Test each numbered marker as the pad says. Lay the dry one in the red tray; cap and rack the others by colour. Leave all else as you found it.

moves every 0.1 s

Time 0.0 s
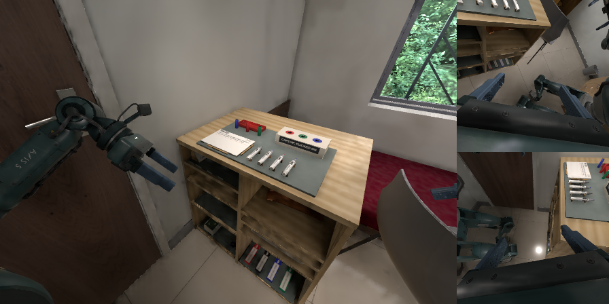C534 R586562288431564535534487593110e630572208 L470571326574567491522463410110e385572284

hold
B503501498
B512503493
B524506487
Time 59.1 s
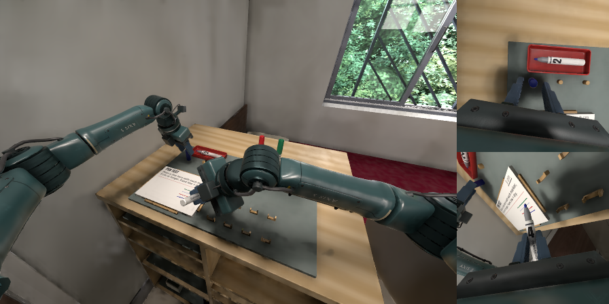C534 R481586324438571534544567440014e586563289 L462597392521593531583500444038e409555312

R519490506521487488500 L503515505500500500462
R519490507521487488500e516481497 L501508503
R519490507521487489500e518481495
R519491508521487489500
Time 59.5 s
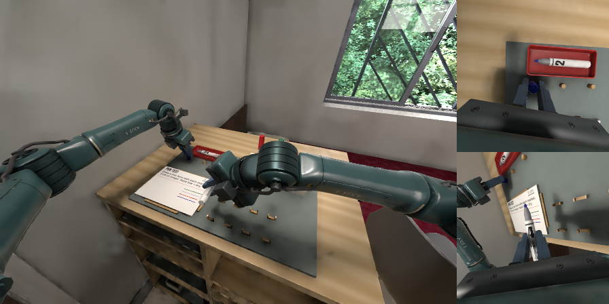C534 R490581327443569545565571475014e593555287 L463600393521593531583500444017e411556313

R519492508521487488500
R518493509521487488500 L500500500
R518493509521487489500 L500499500
R518494509521487489500e516489490 L500490500
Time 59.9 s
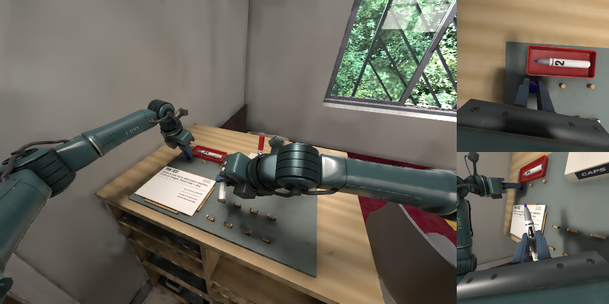C534 R498578331444562555579561511014e600550283 L463600393521593531583500444016e411556313

R517495510522487488500 L501479499
R516496511522487488500 L507467493498503497500
R516497511521487489500 L516458486496507492500
R517497511521487489500 L526457477494512487500
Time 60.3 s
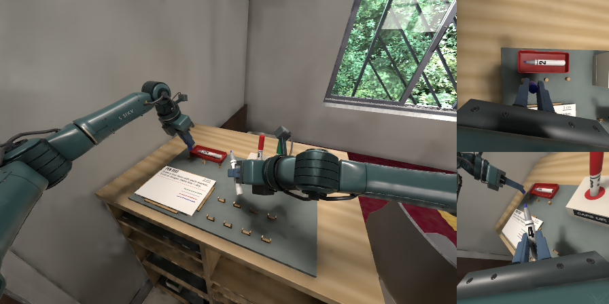C534 R505576336443553563582536544014e607547278 L468584389531592525578491438016e411551313

R516498511521487488500e514494488 L533459471492515484500
R515499511520487488500e513490489 L536460468491516482500
R515499510519488490500 L537459467491517481500
R512499508515491492500 L536459466491517481500
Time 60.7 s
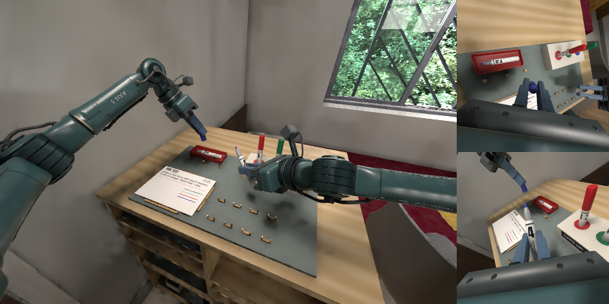C534 R512576341438543566575506566014e613545273 L484566374558581503554464424016e412549314

R507499506510494495500 L535458467491517482500
R503499503505497497500 L532465468492516483500
L530475470493515484500
R500500500500500500500 L525491474493512486500
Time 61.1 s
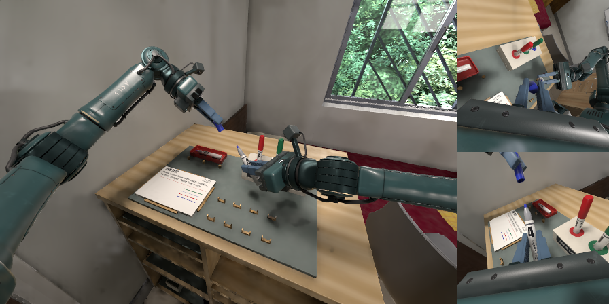C534 R513576342437541566572499569014e614544272 L498552360574563478524444420016e418550317

L521504479494509489500
L516511484496507492500
L511512488498505495500
L505508494499503497500
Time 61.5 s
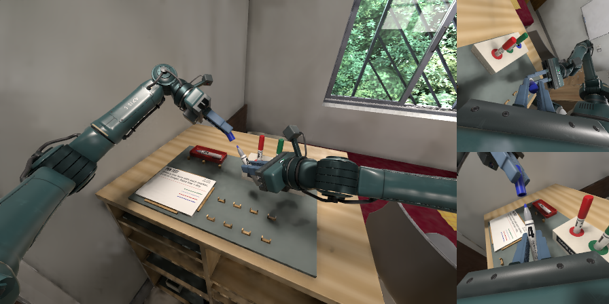C534 R513576342437541566572499569014e614544272 L504556354578553468510438422016e420557316

hold
L500500500
hold
L501501500
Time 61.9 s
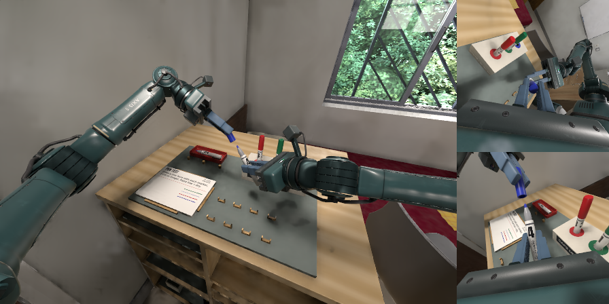C534 R513576342437541566572499569014e614544272 L504556354578553467509438422016e420557316

L505505497501500501500
L509508494502500502500
L510511492
L510514491
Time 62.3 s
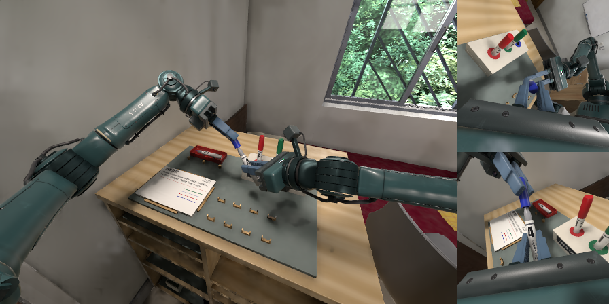C534 R513576342437541566572499569014e614544272 L508560351577555468510440421016e420559316

L509515491
L509514492
L508513492
L508513493
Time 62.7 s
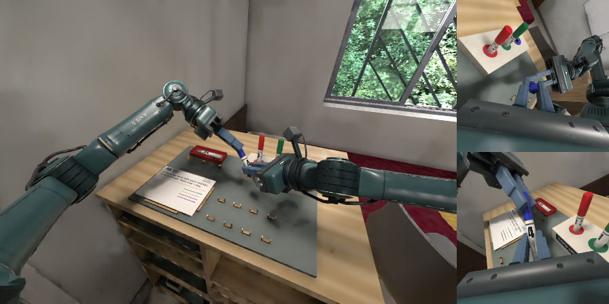C534 R514577341438543566572499569014e615544271 L511565348578554469511440421016e419563315

L509515491
L510516490
L509514491499501501500
L508511493
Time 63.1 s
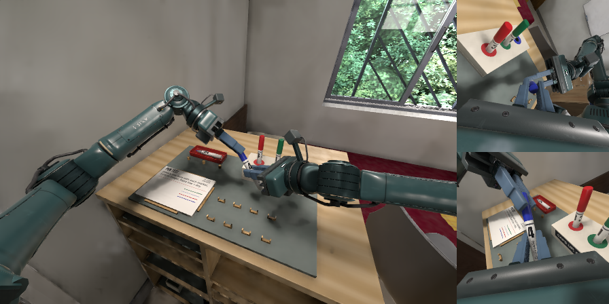C534 R515579341438544565572499569014e615544271 L511567347578554469511439421016e418564314

L504505496
L501498500
L498494503
L496492504
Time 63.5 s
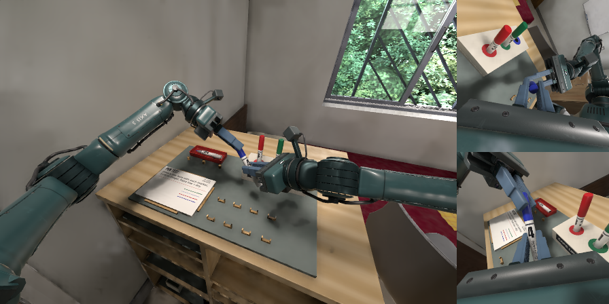C534 R513576342437542566572499569014e615544271 L510564348578554468510439421016e419563315

L497495503
hold
L499498502
hold
R500501499500500500521
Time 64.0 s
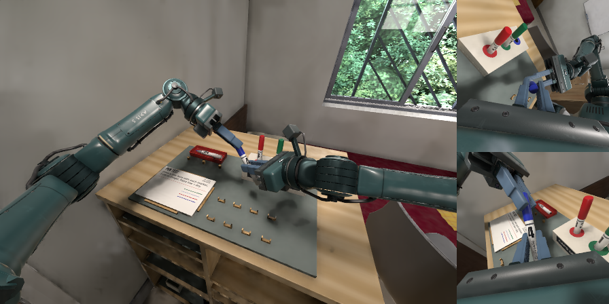C534 R513575342437541566572499569014e614544272 L510564348577555468510439421016e419562315

hold
hold
hold
R501500499 L499499501
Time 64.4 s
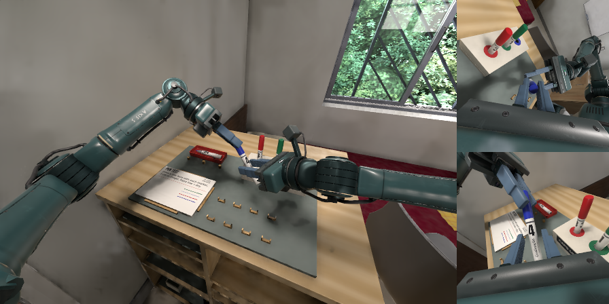C534 R513576342437541566572499569035e614544272 L510563349577555468511439421016e419562315

R506497494 L496494504
R511493488500500500540 L496488507501500501500
R519491479497504499540e514487482 L505486508504498505500
R524491472493508498539 L518487506508496510500
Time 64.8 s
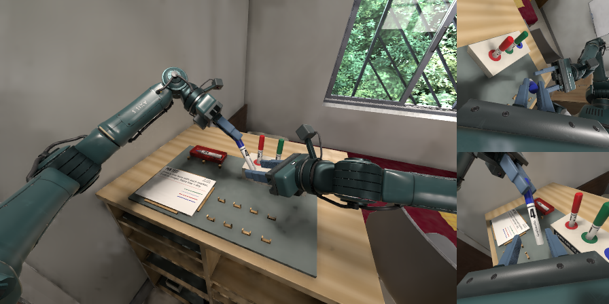C534 R520572335441544567575501566054e619541266 L511559352575560472516443419016e421558317

R524496469488514497500 L534492502511494514500
R521503470485519496500 L545497498513493517500
R518508472483521495500 L548499497514492518500
R515509473482522495500e491482510 L549499497514492517500
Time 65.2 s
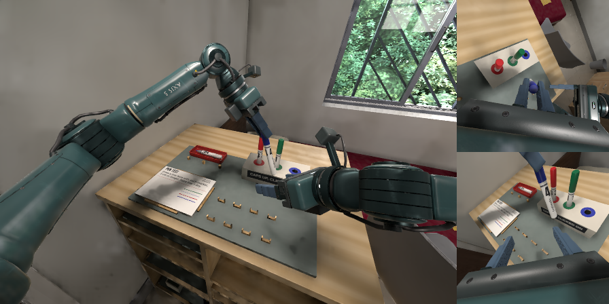C534 R528574321463563569591508541079e621536262 L530557351558581493536467413016e435546322

R514509473482522496500e487479512 L548499496514492517500
R514509473482521496500 L547499497514493517500
R514509473482521495500 L542500501512494515500
R514508472482521495500 L534503506509495511500
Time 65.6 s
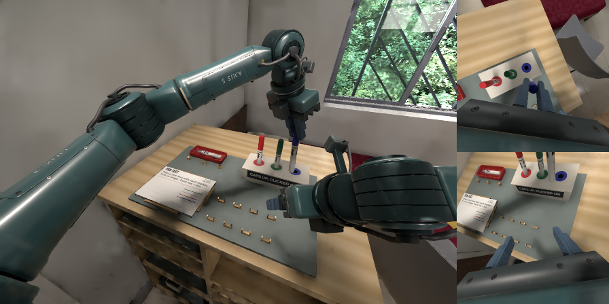C534 R535578309489582557599508507079e616528267 L550557350537592515549495413016e459532320

R513508472483521495500 L524507512505497507500
R512507474484520495500 L517509517503499503500
R509505480487515497500 L511510517501499501500
R505503486492510498500 L506508514
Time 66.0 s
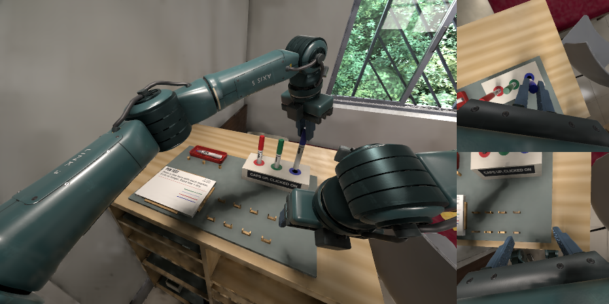C534 R540580299507592539598501480079e611524271 L557561357531593519552500414016e473530316

R503502493496505499500 L503505508
hold
hold
hold
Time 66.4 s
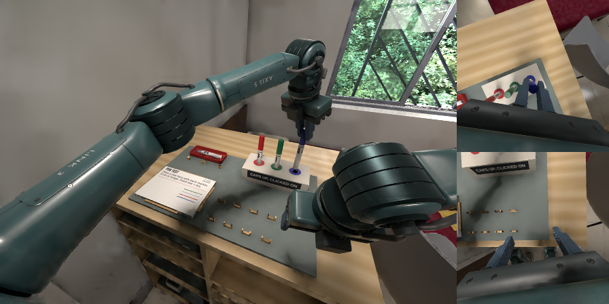C534 R540581298508593537597500477079e610524272 L557562358532593520551500414016e475531315

L501504499
L502509499
L501510499
L500508500
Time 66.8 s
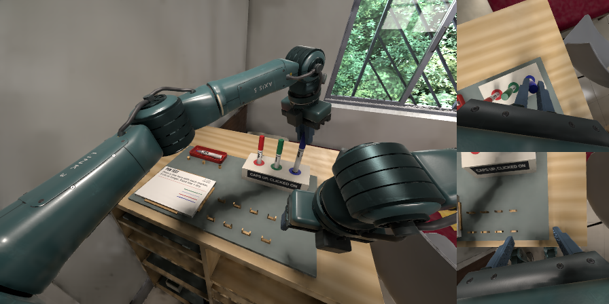C534 R540581298508593537597500478079e610524272 L557565358532593519551500414016e474532316

L500506500
L500506500
L500504500
hold
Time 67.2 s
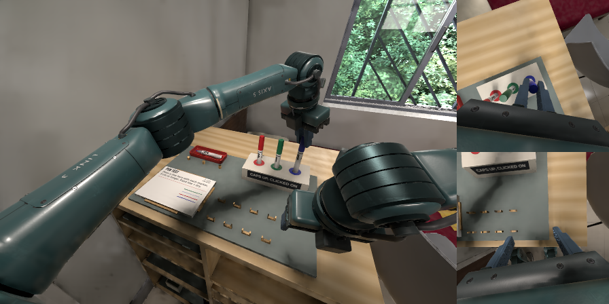C534 R540581298508593537597500478079e610524272 L558567358532593519552500414016e474534316

hold
L500508500
L499515501
L499515501
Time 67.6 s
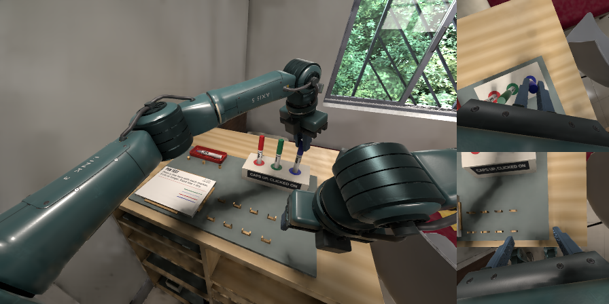C534 R540581298508593537597500478079e610524272 L557571358532593519552500414016e473535317

L500512500500500500522
hold
hold
L500500500
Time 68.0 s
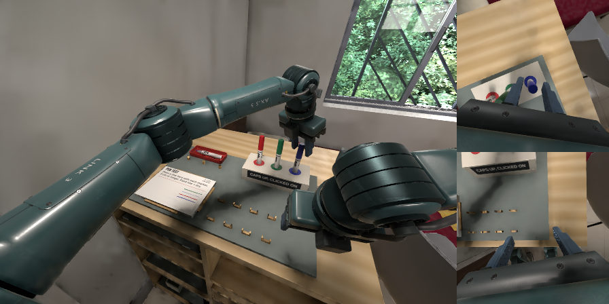C534 R540581298508593537597500478079e610524272 L557574358532593519551500414038e473537317

L500499500
L500490500
L498479499500500500540
L489470495500499500540
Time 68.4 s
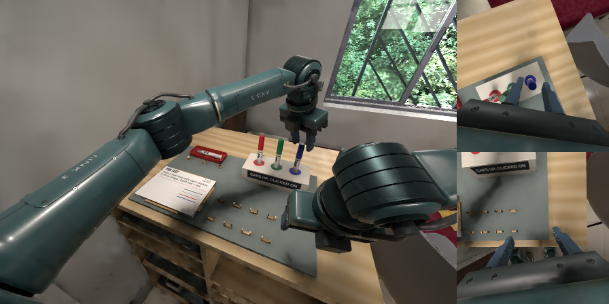C534 R540581298508593537597500478079e610524272 L556568358532593519552500414043e473535317

L478467491500498500540
L464471487500496500533
L454478483500494500500
L450483481500494500500
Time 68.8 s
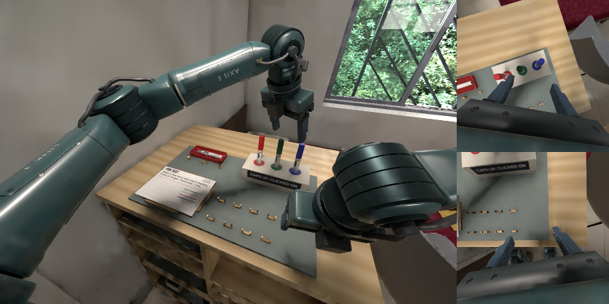C534 R540581298508593537597500478079e610524272 L540556351530593522557501418079e457529320

L454485482499495500500
L465488486499496501500
L478492491
L489497496499499500500
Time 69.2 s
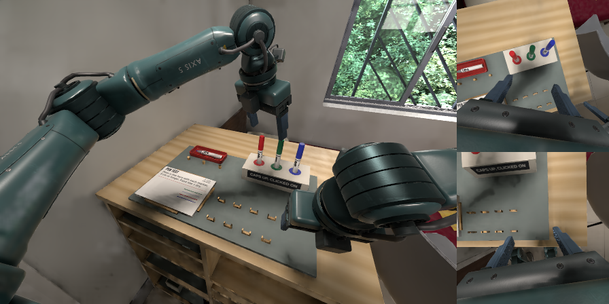C534 R540581298508593537597500478079e610524272 L526551346529593523561501421080e442528320

hold
hold
hold
hold
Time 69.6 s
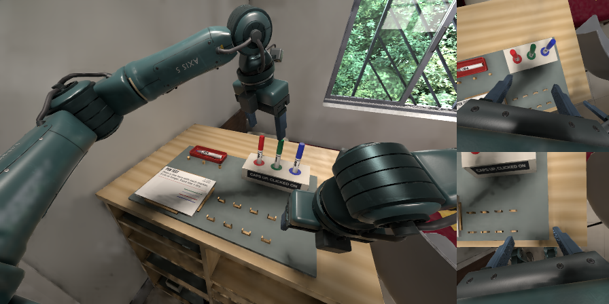C534 R540581298508593537597500478079e610524272 L526551346529593523562500421080e441528320

L500500500
hold
hold
hold
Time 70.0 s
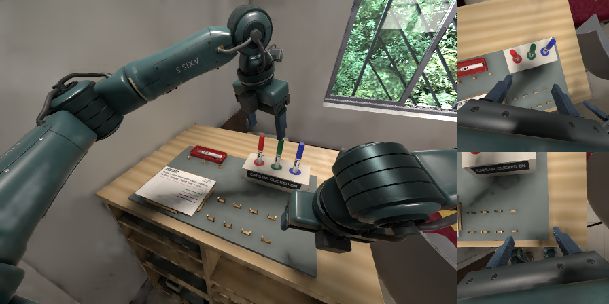C534 R540581298508593537597500478079e610524272 L526551346529593523562500421080e441528320

hold
hold
hold
hold
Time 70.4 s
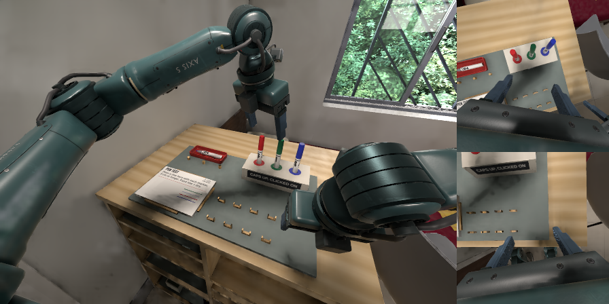C534 R540581298508593537597500478079e610524272 L526551346529593523562500421080e441528320

done
